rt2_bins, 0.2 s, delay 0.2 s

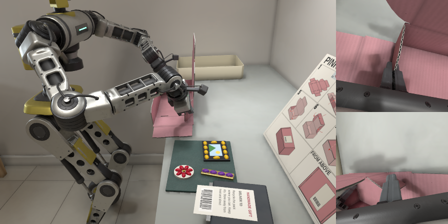R 519 -160 834, 29 56 -78, 9 -83 -56, 0. L 467 120 803, 56 0 -83, 0 -100 0, 3. Base. Camera 511 -977 1230, -8 89 -44, 100 6 -6

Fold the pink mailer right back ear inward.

0 118 143 129 95 122 121 255 128 128 128 128 128 128 254 128 128 128
